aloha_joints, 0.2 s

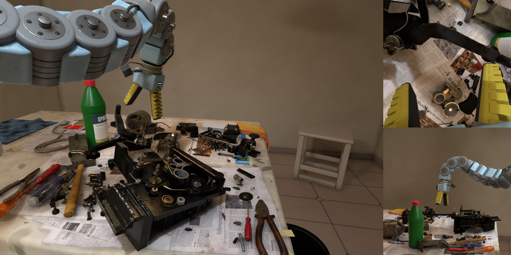R joints 1 14 30 17 66 -39 16, 638 -231 189, 10 28 -96, 49 82 29, 91. Torso joints 394. Base. Camera -91 -376 380, 95 -2 -32, -2 -100 0
[0.019, 0.240, 0.518, 0.294, 1.157, -0.682, 0.284, 0.99, 0.394, 0.000, 0.000, 0.000]

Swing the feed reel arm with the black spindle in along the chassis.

[-0.119, 0.239, 0.558, 0.296, 1.178, -0.687, 0.349, 0.99, 0.393, 0.000, 0.000, 0.000]
